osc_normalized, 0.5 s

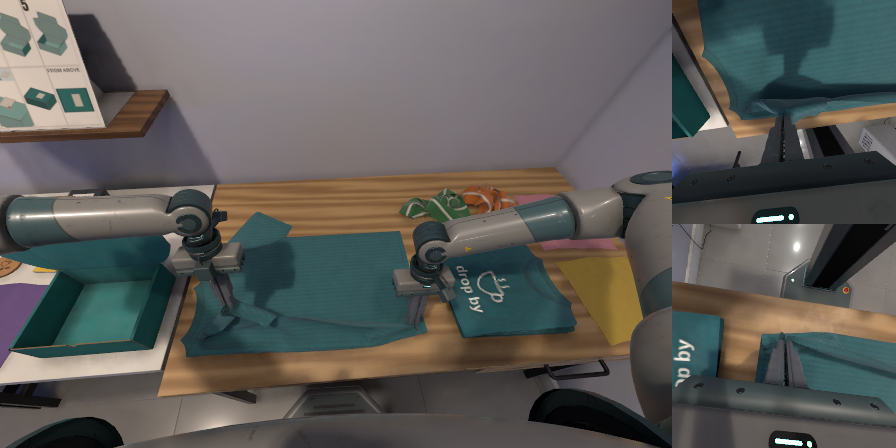R 351 -217 884, -28 -1 -96, -3 100 0, 3. L 388 246 962, -28 -1 -96, 3 -100 1, 3. Base. Head -3 52. Camera 131 -3 1582, 61 -3 -79, -5 -100 0

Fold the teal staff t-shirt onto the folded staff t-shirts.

[-0.057, -0.002, 0.001, 0.000, 0.000, 0.000, 0.97, -0.058, -0.003, 0.001, 0.000, 0.000, 0.000, 0.99, 0.064, 0.001, 0.000, 0.000, 0.000]
